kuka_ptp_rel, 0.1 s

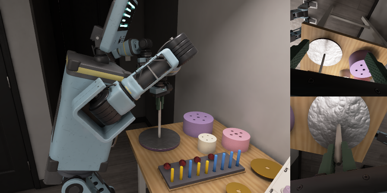R joints 144 7 -116 109 121 -63 152, 365 8 1064, 0 0 -100, -92 -39 0, 13. L joints 134 63 -91 112 115 -98 -37, 407 289 1175, 1 -16 -99, 100 0 1, 110. Torso joints 472. Base. Camera -67 -913 1478, 33 88 -33, 93 -36 -1

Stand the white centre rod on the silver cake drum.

R: PTP_REL {A1 0.07, A2 0.11, A3 -0.01, A4 0.24, A5 -0.05, A6 0.09, A7 0.12}
R: GRIP(24.3)
L: PTP_REL {A1 0.06, A2 -0.01, A3 0.03, A4 0.18, A5 0.04, A6 0.01, A7 0.18}
